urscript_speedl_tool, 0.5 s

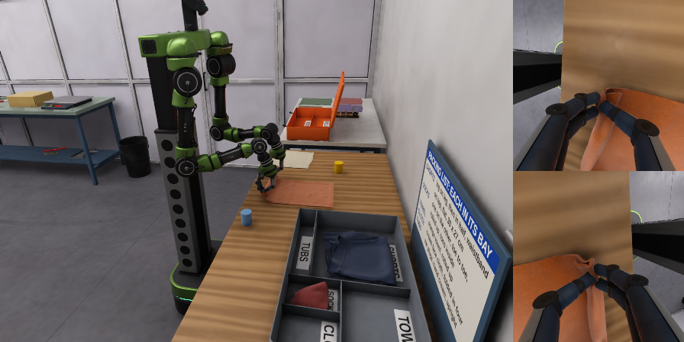R -5 789 1463, -24 97 10, -92 -26 30, 0, tips 0 -13 144, 12 1 146, -12 1 146. L 51 789 1661, -26 96 2, 96 26 -13, 0, tips 0 9 145, 12 -6 147, -12 -6 147. Base. Camera 849, -2 42 91, 100 5 0

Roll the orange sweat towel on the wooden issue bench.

speedl(in_tool([-0.002, -0.029, -0.016, -0.35, 0.00, 0.00]), a=5) # right
rq_move(255) # right
set_thumb([0.000, 0.000, 0.000]) # right
set_index([0.000, 0.000, 0.000]) # right
set_middle([0.000, 0.000, 0.000]) # right
speedl(in_tool([-0.001, 0.030, -0.017, 0.34, 0.00, -0.01]), a=5) # left
rq_move(255) # left
set_thumb([0.000, 0.000, 0.000]) # left
set_index([0.000, 0.000, 0.000]) # left
set_middle([0.000, 0.000, 0.000]) # left
set_base([0.000, 0.000, 0.000])
